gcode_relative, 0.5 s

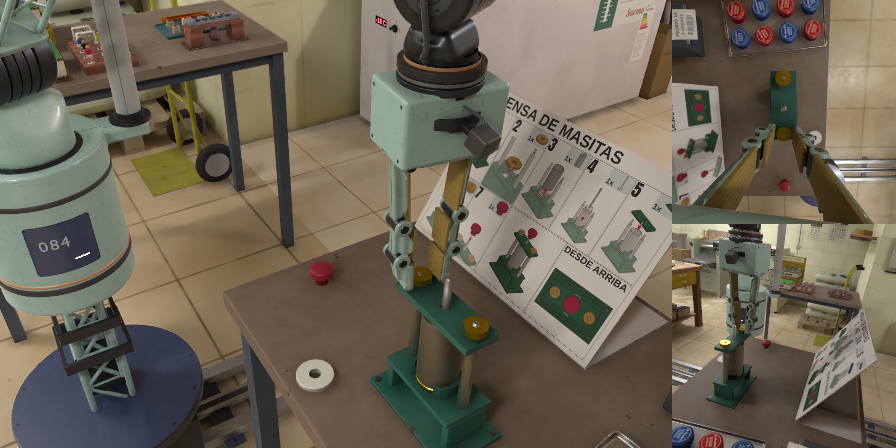R 808 367 223, 0 0 -100, -15 -99 0, 36. Camera 1270 -22 703, -71 41 -58, 51 86 -1

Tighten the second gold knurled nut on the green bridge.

G91 G1 X0.0 Y0.0 Z0.0 A0.0 B0.0 C1.6 S19.9
